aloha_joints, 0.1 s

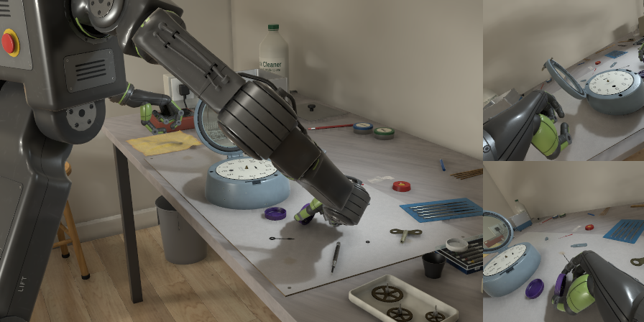R joints -19 64 -19 79 -16 37 125, 351 -374 32, 10 81 -58, 99 -12 0, 27, tips 15 17 124, 15 73 125, 6 45 63, -10 43 56, -22 42 51. L joints 61 54 -102 123 -1 -36 87, 405 73 125, 16 -33 -93, -83 46 -31, 3, tips 17 -34 107, 18 -60 107, 6 -43 74, -10 -40 66, -21 -39 59. Torso joints 470. Base. Camera -638 -989 554, 74 59 -33, 61 -79 -4
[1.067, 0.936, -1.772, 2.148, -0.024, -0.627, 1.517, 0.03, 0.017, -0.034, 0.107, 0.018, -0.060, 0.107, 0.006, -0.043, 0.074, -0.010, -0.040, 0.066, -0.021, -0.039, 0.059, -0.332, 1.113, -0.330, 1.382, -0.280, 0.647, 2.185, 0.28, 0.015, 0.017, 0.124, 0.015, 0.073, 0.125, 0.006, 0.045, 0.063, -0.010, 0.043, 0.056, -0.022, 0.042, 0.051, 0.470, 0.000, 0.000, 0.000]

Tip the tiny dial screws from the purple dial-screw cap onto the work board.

[1.067, 0.936, -1.773, 2.149, -0.024, -0.627, 1.517, 0.03, 0.017, -0.034, 0.107, 0.018, -0.060, 0.107, 0.006, -0.043, 0.073, -0.010, -0.040, 0.066, -0.021, -0.039, 0.059, -0.329, 1.068, -0.318, 1.320, -0.242, 0.761, 2.178, 0.13, 0.015, 0.027, 0.122, 0.016, 0.063, 0.124, 0.006, 0.045, 0.063, -0.010, 0.043, 0.056, -0.021, 0.041, 0.052, 0.470, 0.000, 0.000, 0.000]
